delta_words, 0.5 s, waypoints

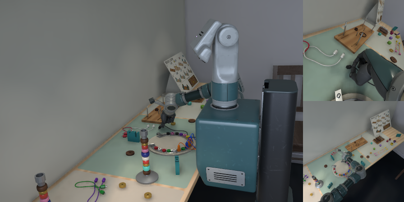R 20 683 1577, -27 96 4, 14 -1 99, 0, tips 18 39 106, 20 49 107, 7 44 71, -10 40 63, -21 39 57. Base. Camera 699, -2 32 95, 100 6 0

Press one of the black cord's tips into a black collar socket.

R right 22 up 39 near 10 ccw 14 tipright 18 open 1t501513493i502489492m500500494r500500495l500501496 B500500500
